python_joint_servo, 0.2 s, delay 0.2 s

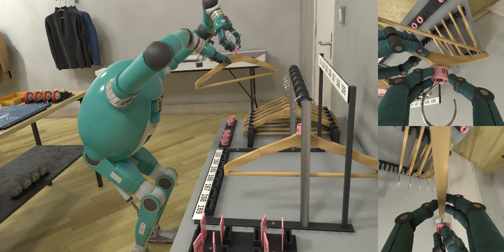R joints 147 66 -75 125 74 -61 -23, 500 37 307, 64 54 -55, -63 77 2, 6, tips 0 -11 145, 12 12 146, -12 12 147. L joints 149 66 -66 98 -78 90 123, 534 72 368, 48 -28 -83, 59 80 6, 24, tips 0 21 145, 12 -20 146, -12 -21 146. Torso joints 300. Base. Camera 752 -1447 547, -28 90 -33, 96 26 -10
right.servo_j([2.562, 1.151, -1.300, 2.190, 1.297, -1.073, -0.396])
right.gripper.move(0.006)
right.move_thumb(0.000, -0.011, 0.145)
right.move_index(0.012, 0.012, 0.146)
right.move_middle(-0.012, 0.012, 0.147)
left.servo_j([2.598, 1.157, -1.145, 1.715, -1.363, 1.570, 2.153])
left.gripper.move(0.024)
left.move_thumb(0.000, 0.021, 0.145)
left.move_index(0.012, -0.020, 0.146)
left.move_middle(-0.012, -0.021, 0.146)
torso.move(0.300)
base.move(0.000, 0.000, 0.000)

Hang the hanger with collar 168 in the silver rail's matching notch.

right.servo_j([2.562, 1.152, -1.300, 2.190, 1.295, -1.072, -0.395])
right.gripper.move(0.000)
right.move_thumb(0.000, 0.015, 0.130)
right.move_index(0.012, -0.010, 0.136)
right.move_middle(-0.012, -0.011, 0.135)
left.servo_j([2.562, 1.172, -1.133, 1.710, -1.324, 1.550, 2.154])
left.gripper.move(0.009)
left.move_thumb(0.000, 0.005, 0.139)
left.move_index(0.012, -0.009, 0.142)
left.move_middle(-0.012, -0.008, 0.142)
